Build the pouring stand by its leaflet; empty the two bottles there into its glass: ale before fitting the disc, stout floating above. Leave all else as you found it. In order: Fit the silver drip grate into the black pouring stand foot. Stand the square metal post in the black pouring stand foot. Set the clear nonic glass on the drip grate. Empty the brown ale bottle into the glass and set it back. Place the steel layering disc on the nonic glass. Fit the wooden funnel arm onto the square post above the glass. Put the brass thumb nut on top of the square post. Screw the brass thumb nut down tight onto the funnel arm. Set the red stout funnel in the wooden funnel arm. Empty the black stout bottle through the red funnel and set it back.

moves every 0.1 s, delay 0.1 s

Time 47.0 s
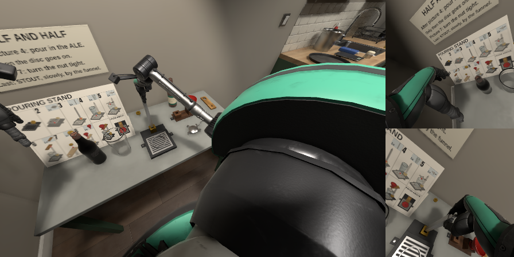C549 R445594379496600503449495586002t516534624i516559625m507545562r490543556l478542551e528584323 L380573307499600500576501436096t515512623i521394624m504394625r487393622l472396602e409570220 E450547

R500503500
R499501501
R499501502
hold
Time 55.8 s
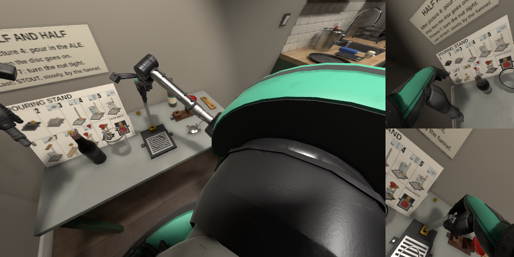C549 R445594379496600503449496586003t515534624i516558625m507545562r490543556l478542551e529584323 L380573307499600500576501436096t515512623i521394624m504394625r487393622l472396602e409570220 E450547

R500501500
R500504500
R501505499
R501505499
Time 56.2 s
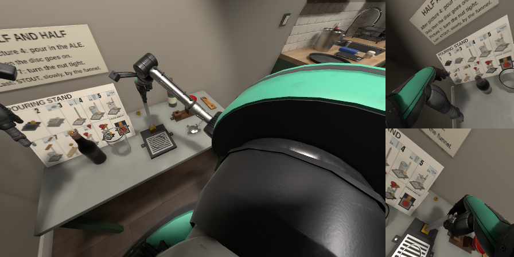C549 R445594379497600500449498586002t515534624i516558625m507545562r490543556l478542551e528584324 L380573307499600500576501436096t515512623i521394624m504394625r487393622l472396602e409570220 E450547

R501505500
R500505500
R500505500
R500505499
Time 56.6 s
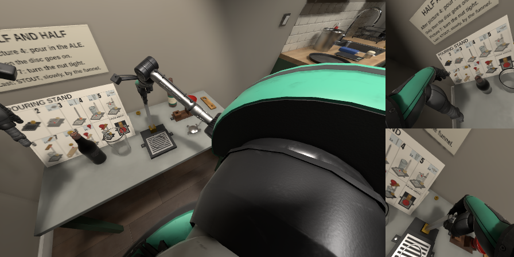C549 R446597379497600500449498586003t515534624i516558625m507545562r490543556l478542551e529585323 L380573307499600500576501436096t515512623i521394624m504394625r487393622l472396602e409570220 E450547

R500505500
R500505500
R501505500
R500505499
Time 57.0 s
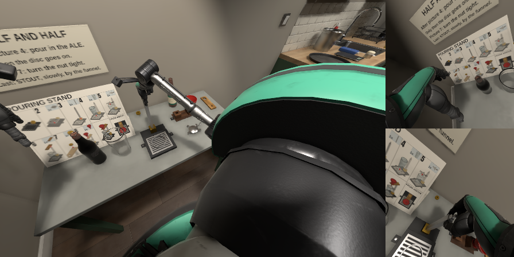C549 R445599379497600500449498586003t515534624i516558625m507545562r490543556l478542551e529585322 L380573307499600500576501436096t515512623i521394624m504394625r487393622l472396602e409570220 E450547

R500504499
R500504499
R500505500
R500505500
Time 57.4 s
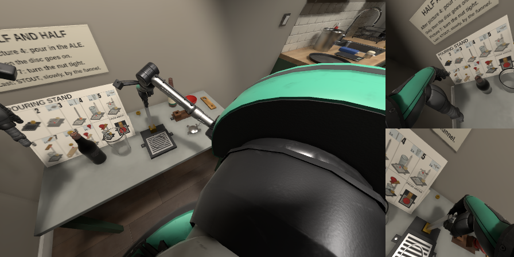C549 R445602379497600500449498586003t515534624i516558625m507545562r490543556l478542551e530586321 L380573307499600500576501436096t515512623i521394624m504394625r487393622l472396602e409570220 E450547

R500505500
R501503500
R501504499
R500499500
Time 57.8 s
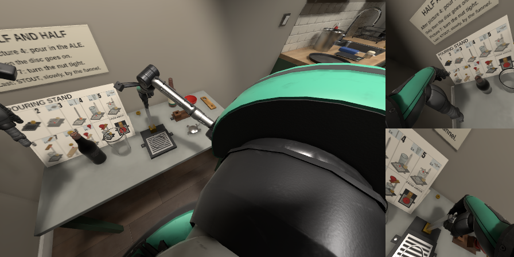C549 R445603380497600500449498586002t515534624i516558625m507545562r490543556l478542551e530586321 L380573307499600500576501436096t515512623i521394624m504394625r487393622l472396602e409570220 E450547

hold
hold
hold
hold
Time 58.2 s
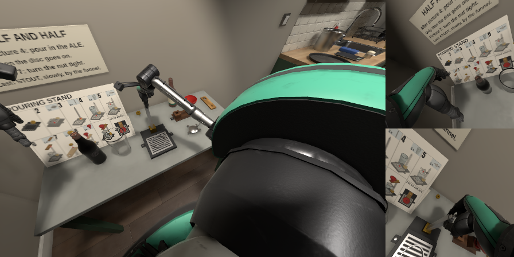C549 R445603380497600500449498586002t515534624i516558625m507545562r490543556l478542551e530586321 L380573307499600500576501436096t515512623i521394624m504394625r487393622l472396602e409570220 E450547

hold
Rt504524491i505476489
Rt501506498i501494498
Rt500499500i500501500
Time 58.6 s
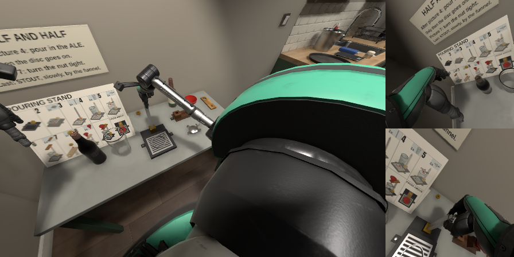C549 R445603380497600500449498586003t515534624i516559625m507545562r490543556l478542551e530586321 L380573307499600500576501436096t515512623i521394624m504394625r487393622l472396602e409570220 E450547

Rt500499500i500501500
Rt500499500i500501500
Rt500498500i500502500
Rt500494499i500506499m500500502r500499502l500499501
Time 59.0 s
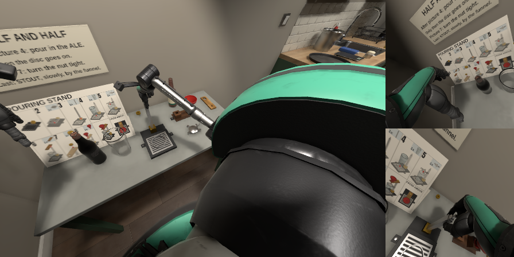C549 R445603380497600500449498586006t515532625i516561626m507545562r490543556l478542551e530586321 L380573307499600500576501436096t515512623i521394624m504394625r487393622l472396602e409570220 E450547

Rt500490499i500511499m500497504r500500504l500500503
Rt500492500i499508500m500500505r500499503l500499503
Rm500500506r500498506l501498506
Rm500500506r500498505
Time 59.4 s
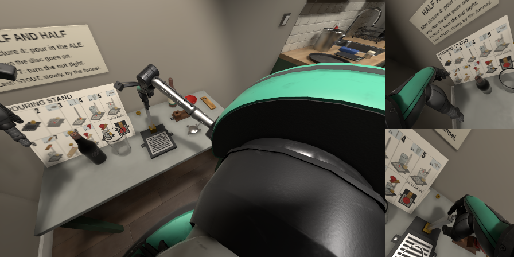C549 R445603380497600500449498586019t515523624i515571625m507543566r490542559l478541554e530586321 L380573307499600500576501436096t515512623i521394624m504394625r487393622l472396602e409570220 E450547

R501499499m500500502r500499505
R501497499t500501500m500500502r500500502l500500502
R500490500m500500502r500500502
R500481500r500500501
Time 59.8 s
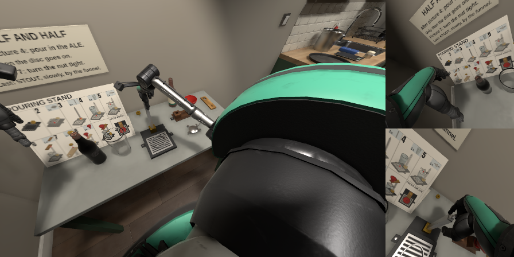C549 R446603379497600500449498586021t515522624i515572625m507544571r490540565l478539559e530586321 L380573307499600500576501436096t515512623i521394624m504394625r487393622l472396602e409570220 E450547

R500470500m500500502
R500466500
R500471500
R500482500
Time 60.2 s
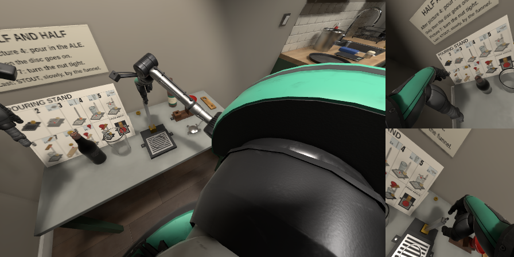C549 R446592379497600500449498586020t515522624i515572625m507543573r490540566l478539559e527583324 L380573307499600500576501436096t515512623i521394624m504394625r487393622l472396602e409570220 E450547

R500492500
R500497500
hold
hold
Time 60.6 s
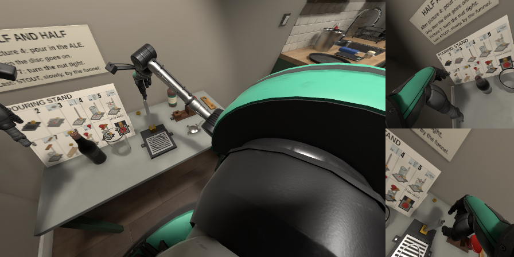C549 R446588379497600500449498586020t515522624i515572625m507543574r490540566l478539559e526582325 L380573307499600500576501436096t515512623i521394624m504394625r487393622l472396602e409570220 E450547

hold
hold
hold
Rt500496501i500505501m499500505r500500501
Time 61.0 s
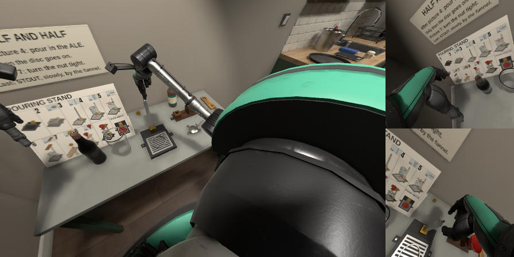C549 R446587379497600500449498586020t515522624i515572625m507543574r490540566l478539559e526582325 L380573307499600500576501436096t515512623i521394624m504394625r487393622l472396602e409570220 E450547

Rt500486502i502515502m499502520r500498512l501498505
Rt500475501i501526500m497522542r498512541l501500525
Rt500472498i505526498m497555544r496539552l497524545
Rt500480496i505517497m499552527r497564538l492559537
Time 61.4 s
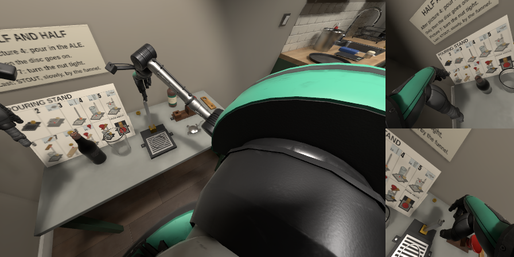C549 R446588379497600500449498586045t515508627i516588627m505547599r490539585l480536569e526582325 L380573307499600500576501436096t515512623i521394624m504394625r487393622l472396602e409570220 E450547

Rm501534506r500546514l493561514
Rt500496499m501517499r501523500l496538496
Rr501512498l500514495
Rl500505498
